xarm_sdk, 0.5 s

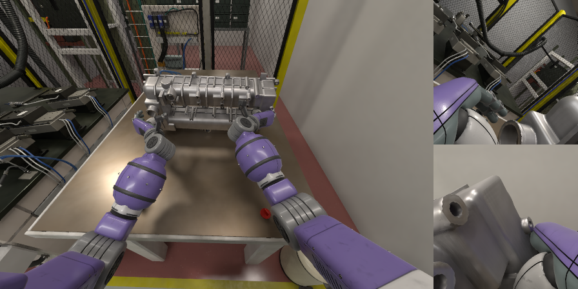R 707 -159 1044, 96 0 -27, 0 -100 0, 33, tips 16 30 123, 22 77 125, 5 78 126, -12 78 122. L 634 293 1055, 99 -2 -14, -2 -100 -1, 87, tips 15 4 124, 21 -98 126, 4 -97 126, -13 -98 122. Base. Head 3 45. Camera 129 4 1395, 71 4 -70, 5 -100 0
right.set_servo_cartesian([707.4, -158.9, 1044.1, -179.5, -74.2, -0.3])
right.set_gripper_position(289)
right.move_thumb(15.9, 29.8, 123.4)
right.move_index(22.2, 77.3, 125.4)
right.move_middle(4.5, 77.7, 125.6)
right.move_ring(-11.6, 77.5, 121.7)
left.set_servo_cartesian([633.5, 293.3, 1054.7, -175.8, -82.0, -5.3])
left.set_gripper_position(768)
left.move_thumb(14.8, 4.2, 124.1)
left.move_index(21.1, -97.7, 125.6)
left.move_middle(3.6, -97.4, 125.5)
left.move_ring(-12.5, -97.9, 121.6)
base.move(0.0, 0.0, 0.0)
head.move(2.9, 44.7)

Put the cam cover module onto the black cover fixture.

right.set_servo_cartesian([707.3, -158.5, 1043.7, -177.1, -72.6, -2.4])
right.set_gripper_position(159)
right.move_thumb(17.9, 67.9, 105.3)
right.move_index(19.8, 48.7, 117.3)
right.move_middle(4.8, 62.1, 121.1)
right.move_ring(-12.1, 68.9, 119.9)
left.set_servo_cartesian([676.7, 293.3, 1048.8, -175.6, -82.0, -5.5])
left.set_gripper_position(765)
left.move_thumb(14.9, 4.1, 124.1)
left.move_index(21.1, -97.2, 124.8)
left.move_middle(3.7, -97.2, 124.7)
left.move_ring(-12.5, -98.1, 121.6)
base.move(0.1, 0.0, 0.0)
